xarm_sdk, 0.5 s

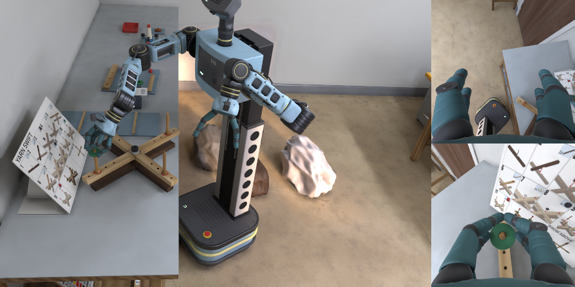R 681 59 206, 69 11 -71, 16 -99 0, 0, tips 19 -5 130, 19 8 130, -19 29 130, -19 -31 131. L 402 471 435, 42 24 -88, 73 -67 16, 112, tips 19 66 131, 19 -66 131, -19 -66 131, -19 66 131. Base. Camera 1009 1275 1196, -48 -63 -61, -83 55 7
right.set_servo_cartesian([681.2, 59.3, 206.2, 179.7, -44.7, 9.6])
right.set_gripper_position(0)
right.move_thumb(18.8, -5.3, 130.3)
right.move_index(18.6, 8.0, 130.4)
right.move_middle(-18.6, 28.8, 130.4)
right.move_ring(-18.6, -30.7, 131.0)
left.set_servo_cartesian([401.9, 471.0, 435.5, 169.5, -26.9, 52.4])
left.set_gripper_position(850)
left.move_thumb(18.6, 66.1, 131.0)
left.move_index(18.6, -66.1, 131.1)
left.move_middle(-18.6, -66.1, 131.1)
left.move_ring(-18.6, 66.1, 131.0)
base.move(0.0, 0.0, 0.0)

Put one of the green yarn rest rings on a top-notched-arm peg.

right.set_servo_cartesian([680.8, 58.9, 146.8, 179.7, -44.6, 9.5])
right.set_gripper_position(2)
right.move_thumb(18.8, -2.8, 129.4)
right.move_index(18.6, 4.5, 128.9)
right.move_middle(-18.6, 24.7, 129.7)
right.move_ring(-18.6, -26.3, 129.7)
left.set_servo_cartesian([402.0, 470.9, 435.5, 169.4, -27.0, 52.4])
